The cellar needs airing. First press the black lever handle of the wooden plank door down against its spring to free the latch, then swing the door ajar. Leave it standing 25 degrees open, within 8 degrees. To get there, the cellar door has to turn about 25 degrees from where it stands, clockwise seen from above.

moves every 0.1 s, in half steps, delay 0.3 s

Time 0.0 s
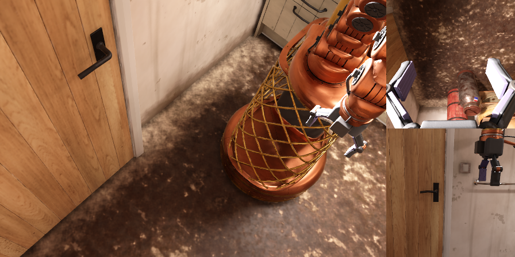C563 R586686338500600500573500431096e612612390

hold
R492502506501500501500
R477504512501498504495
R455508523502496510500
R434512536500496514494
R418514546502494518500
R411516550503494520495
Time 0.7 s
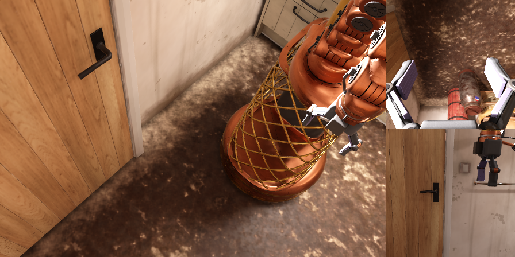C563 R582687340498600500573502432091e612612390

R407514552503494523500
R404512555502494524494
R406514556503494523500
R406514553503492523494
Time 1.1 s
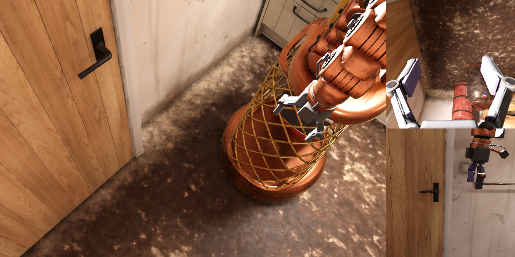C563 R565690350485599502575512435083e608612394

R406514553503492523500
R404514555503494523495
R403514553502494524500
R404514552502494524495
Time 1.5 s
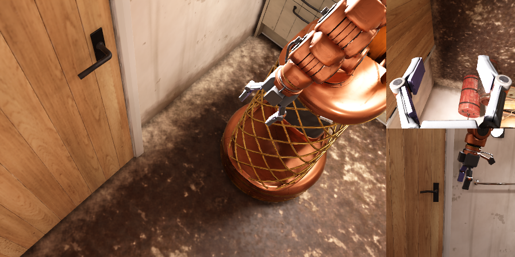C563 R547693360472596502575524439075e604614399

R406516553503492523500
R404518552503492523495
R406516550503494523500
R406516550503494523497
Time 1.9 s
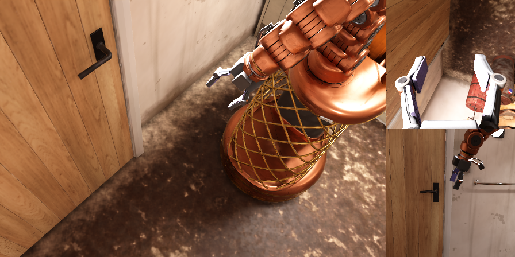C563 R524696372455589502573538443066e598616403

R404518549502494524500
R404518549502492524500
R406518548502492524500
R404520546502494524500
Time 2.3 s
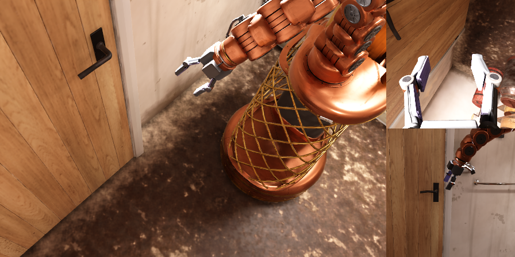C563 R504700383443582502570550448060e589620406

R403524545502494524500
R401524543503492523500
R404524541503492523500
R406528533502494524500
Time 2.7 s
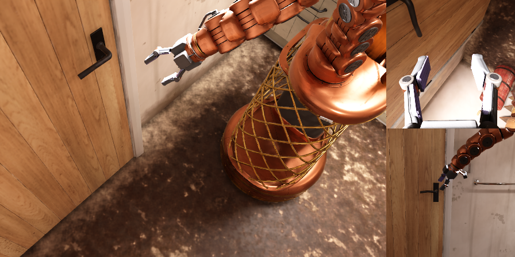C563 R483705393431572500563561452060e578626408

R413530526500494523500
R425528519502494518500
R444526512502496516500
R462516502500496511500
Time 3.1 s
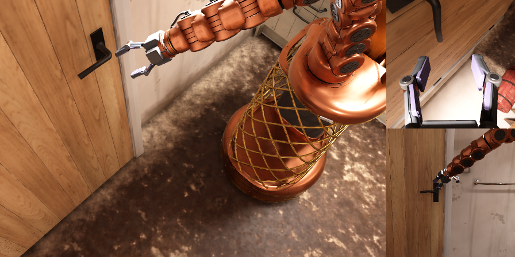C563 R463710401421561498555571456060e564636408

R480508500500498508500
hold
R499502499
hold
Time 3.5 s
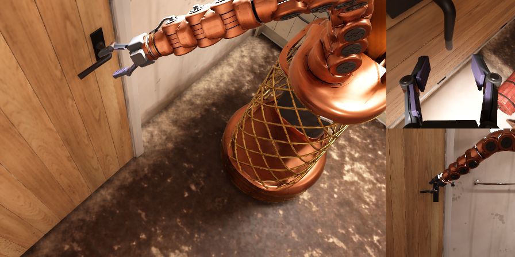C563 R452715404416554496550576459060e555647406

hold
R492504500
R479514502500500500494
R462526502
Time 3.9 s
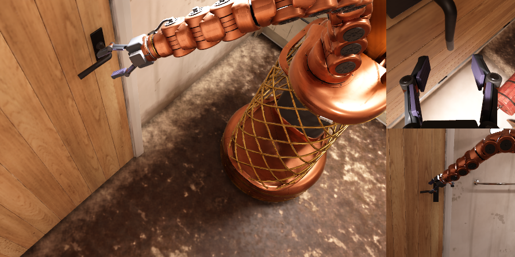C563 R452715404415552496549577459060e555649404

R448534502500500500484
R443532501
R448532499499498501481
R459524499
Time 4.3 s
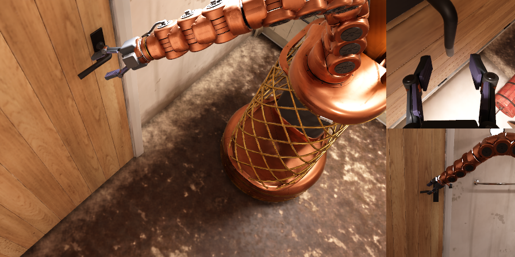C563 R446720404415553496549577459052e551652405

R473514499500500500460
R486510500500500500500
R493502499
R496500499
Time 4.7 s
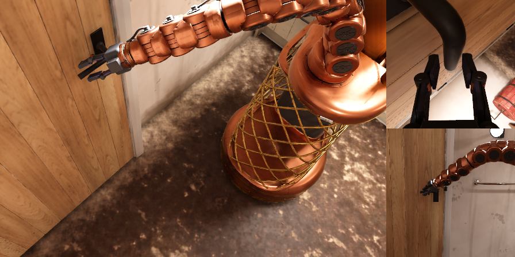C563 R435726404415553496550576459029e541660409

hold
hold
R499506499506500494500
R499512499513500490500
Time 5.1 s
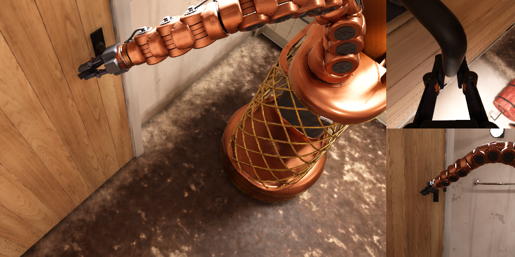C563 R434726404415553496550576459015e539662410

R499522499521498481500
R500528503527498476500
R501534504529498470500
R504538507531498469500
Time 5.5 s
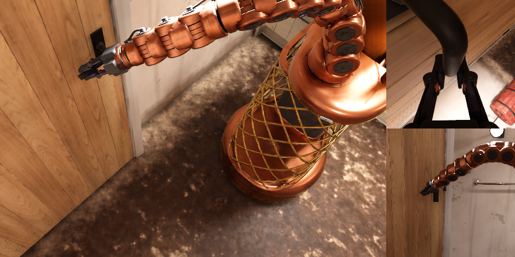C563 R434727404417556499553576462015e538661410

R509536508531498469500
R509534511529498470500
R510534513529498467500
R511532514528496469500
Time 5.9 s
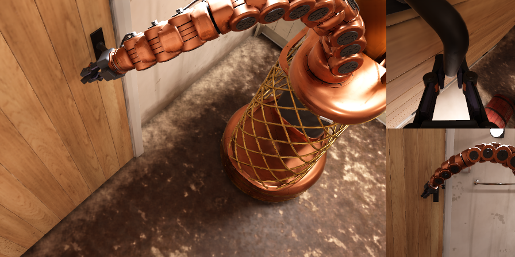C563 R435733405429569512566572477015e532660409

R513528513522496474500
R514526511520496477500
R514520506513498481500
R516514498506500489500
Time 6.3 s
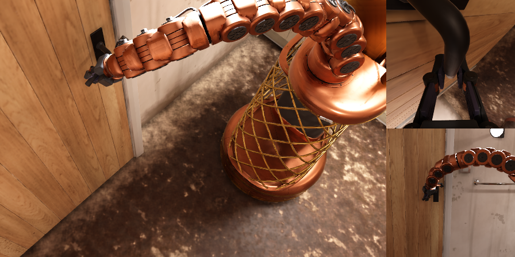C563 R437737407442577526577562489015e527664404

R522512486503502491500
R529510476501504493500
R536508463499506496500
R539504454494508500500
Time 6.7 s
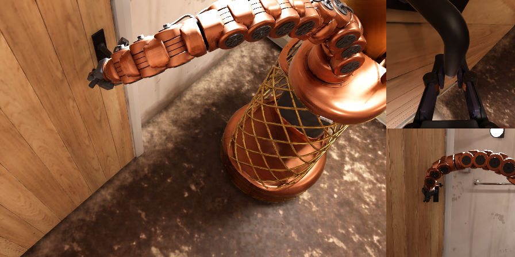C563 R439739406447579532581558492015e526667401

R539498443487508507500
R538492436480508514500
R536488432478510520500
R536486429479510521500
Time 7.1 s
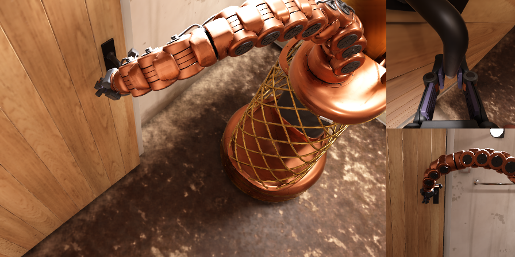C563 R446738397447578534578560485015e530666395

R533484429479510524500
R532486430482510521500
R530486432482510521500
R529486430483510520500
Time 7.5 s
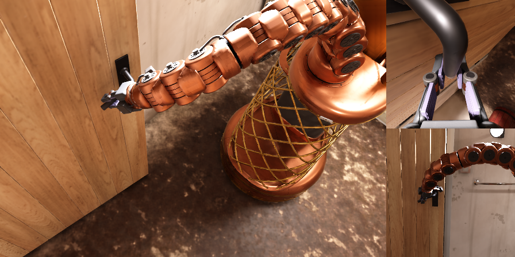C563 R453734383435571527563570468015e541661386

R529488430487508516500
R528492429490508516500
R526492430493508513500
R523496433494508509500
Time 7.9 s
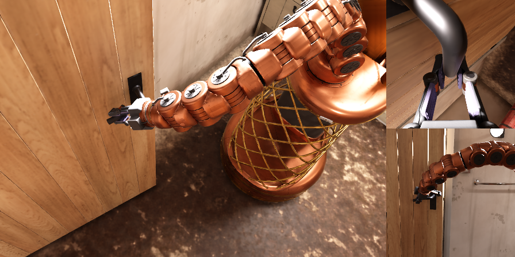C563 R459730369426563526547575454015e553663376

R519496440496508507500
R516498446496506507500
R511500455496502504500
R508502463497502503500
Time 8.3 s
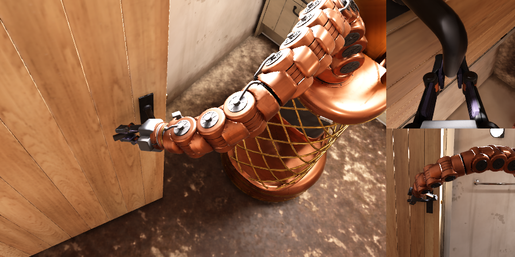C563 R465728356423557529536576446015e559668368

R504502473499500501500
R501502484499498501500
R497502494500498500500
hold
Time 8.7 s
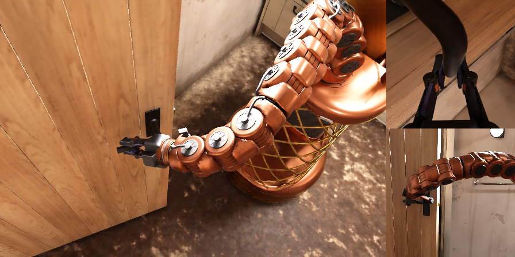C563 R468727346422554533529576442015e559673363

hold
R499502499501498499525
R499500499501498499531
R500498497
R503496497500500500535
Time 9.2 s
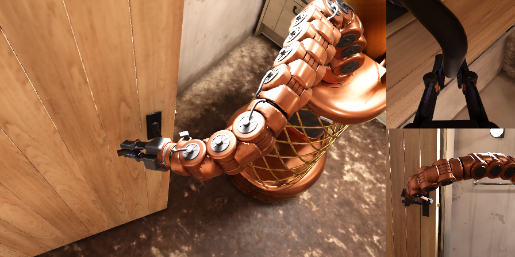C563 R469727344422553533528576442015e559674362

R513492493
R523486488500500500534
R541476478
R553470468500500500533
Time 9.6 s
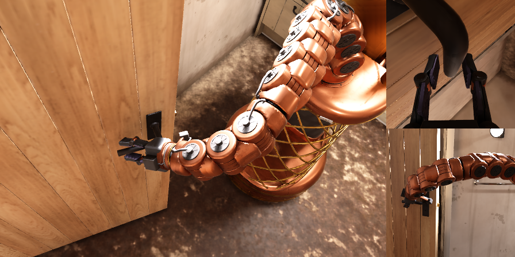C563 R469726344422554532529577443038e559674362

R565466457
R565468454500502500523
R562470448
R556476449
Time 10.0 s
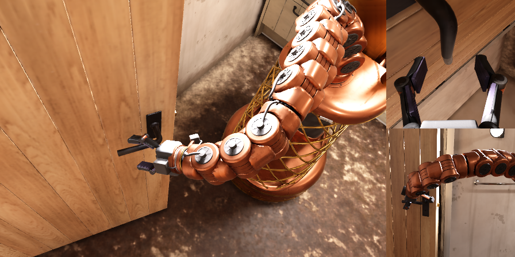C563 R477722339422554532529576442073e566670359

R545482460
R529490473
R513494487
hold
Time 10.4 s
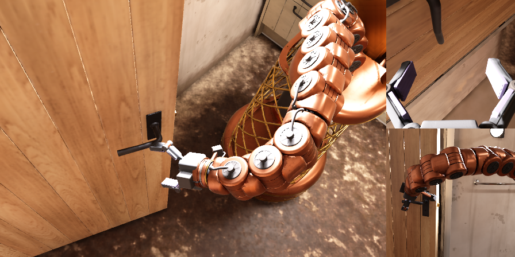C563 R490716329422554532529576442096e575668354

hold
hold
hold
hold
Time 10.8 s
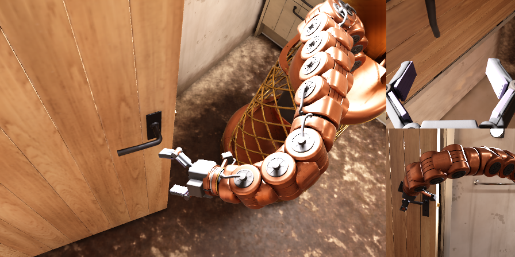C563 R494714325422553532528576442096e576669352

hold
hold
hold
hold
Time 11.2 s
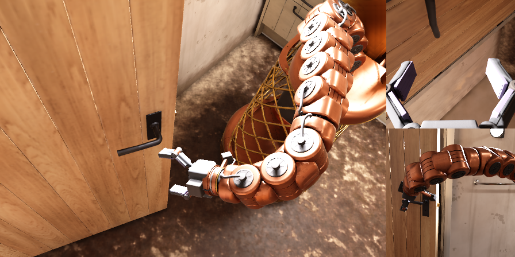C563 R494714325422554532528576442096e576669352

hold
hold
hold
hold
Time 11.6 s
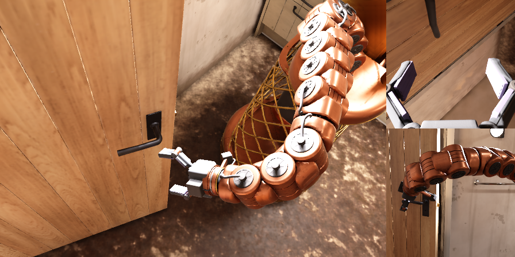C563 R494714325422553532528576442096e576669352

done
